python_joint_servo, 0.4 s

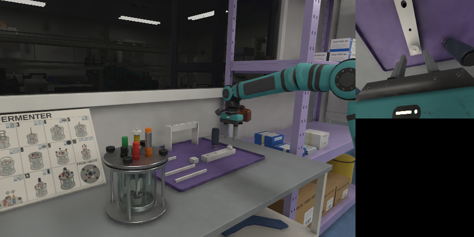R joints 10 15 89 0 76 78, 791 -122 892, 0 0 -100, 100 3 0, 43. Base. Camera 18 842 1212, 77 -61 -19, -62 -78 2
arm.servo_j([0.166, 0.256, 1.552, 0.003, 1.333, 1.370])
arm.gripper.move(0.043)
base.move(0.000, 0.000, 0.000)

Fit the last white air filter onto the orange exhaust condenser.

arm.servo_j([0.165, 0.270, 1.614, 0.004, 1.256, 1.370])
